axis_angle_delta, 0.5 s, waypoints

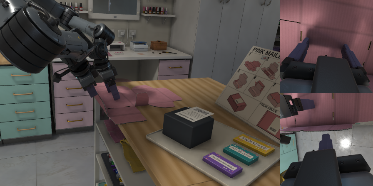R 344 -109 938, 40 40 -83, 18 -92 -36, 0. L 465 35 879, 36 0 -93, 1 -100 0, 94. Base. Camera 162 -1034 1276, 35 87 -33, 93 -36 6

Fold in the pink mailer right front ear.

right position: -1.6 -4.4 -4.6; rotation: 0.56 0.78 0.27 8.2
left position: -0.7 -0.1 -1.1; rotation: -0.43 0.80 -0.42 1.1; gripper: 9.4
base: 0.0 0.0 0.0
